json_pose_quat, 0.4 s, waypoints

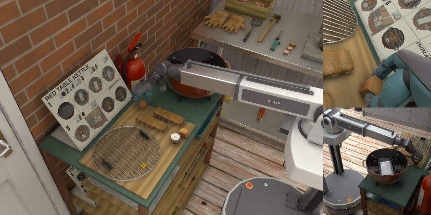R 845 41 924, 0 -1 -100, 84 55 0, 33, tips 15 22 122, 24 71 123, 7 70 123, -8 32 77, -18 32 70. Base. Camera 315 977 1981, 29 -64 -71, -91 -42 1
{"arm": {"position": [0.845, 0.041, 0.924], "rotation": [0.003, 0.475, 0.880, -0.002], "gripper": 0.033, "thumb": [0.015, 0.022, 0.122], "index": [0.024, 0.071, 0.123], "middle": [0.007, 0.070, 0.123], "ring": [-0.008, 0.032, 0.077], "little": [-0.018, 0.032, 0.070]}, "base": [0.000, 0.000, 0.000]}

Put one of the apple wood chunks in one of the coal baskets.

{"arm": {"position": [0.844, 0.040, 0.943], "gripper": 0.018, "thumb": [0.016, 0.035, 0.118], "index": [0.023, 0.067, 0.123], "middle": [0.006, 0.064, 0.121], "ring": [-0.008, 0.030, 0.071], "little": [-0.016, 0.030, 0.063]}}
